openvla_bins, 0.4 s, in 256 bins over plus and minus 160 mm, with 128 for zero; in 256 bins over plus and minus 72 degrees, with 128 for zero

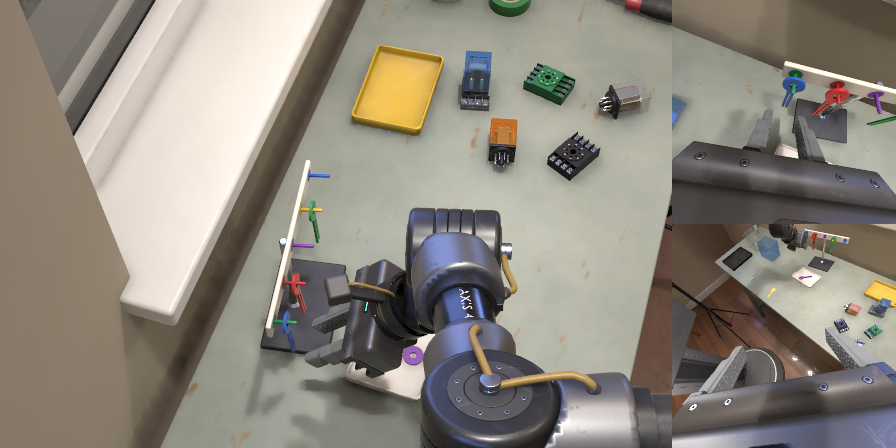R 557 -223 1098, -56 75 35, -57 -66 49, 110. L -16 130 1217, -63 33 71, 17 -82 54, 32. Camera 1191, -6 -56 -83

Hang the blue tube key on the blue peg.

128 128 128 128 128 128 255 124 128 128 128 128 128 74
